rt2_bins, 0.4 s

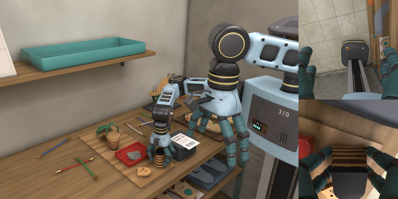R 389 -290 32, 0 0 -100, -53 85 0, 50, tips 19 -32 131, 19 35 131, -19 32 131, -19 -30 131. L 503 108 375, 0 0 -100, 0 -100 0, 112, tips 19 66 131, 19 -66 131, -19 -66 131, -19 66 131. Base. Camera 859 436 675, -46 -80 -39, -87 50 0

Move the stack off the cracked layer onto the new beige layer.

0 128 128 128 128 128 128 118 128 117 129 128 143 129 128 142 130 128 114 130 128 128 128 128 128 128 0 128 128 128 128 128 128 128 128 128 128 128 128 128 128 128
